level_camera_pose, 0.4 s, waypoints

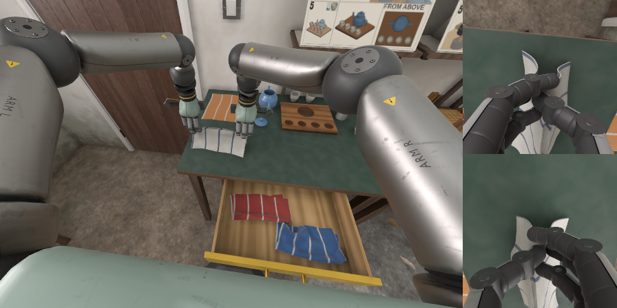R 55 491 505, 0 100 0, -13 0 -99, 0, tips 0 -3 141, 23 -3 142, 0 14 147, -23 0 143. L -154 489 533, 0 100 1, 12 -1 99, 0, tips 0 0 142, 23 10 141, 0 -17 146, -23 -3 145. Base. Camera 1374, 0 78 62, 100 0 0
R514623376500600500487500401000t500500500i500500500m500500500r500500500 L461622383500600501512499599000t500500500i500500500m500500500r500500500 B500500500

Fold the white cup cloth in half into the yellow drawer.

R515617375500600500487500401000t500511494m500484494r500497498 L462616382500600501512499599000t500487492i500500499m500510496r500506497
